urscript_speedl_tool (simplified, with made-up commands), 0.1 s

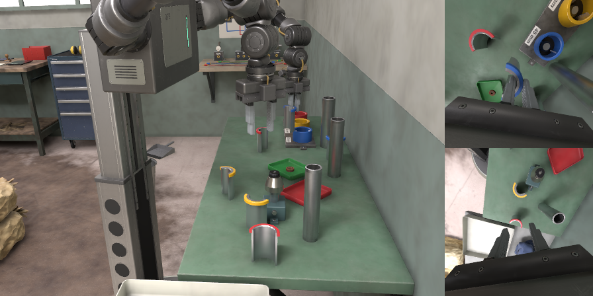R 82 317 948, 0 100 0, 92 0 39, 42. L 274 459 1600, 0 100 0, 97 0 26, 14. Base. Camera 646, -1 36 93, 100 4 0

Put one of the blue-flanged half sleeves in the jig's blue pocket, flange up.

right: speedl(in_tool([0.000, 0.000, 0.000, 0.00, 0.00, 0.00]), a=5)
right: rq_move(158)
left: speedl(in_tool([0.086, 0.125, 0.016, -0.02, -0.02, -1.35]), a=5)
left: rq_move(236)
set_base([0.000, 0.000, 0.00])
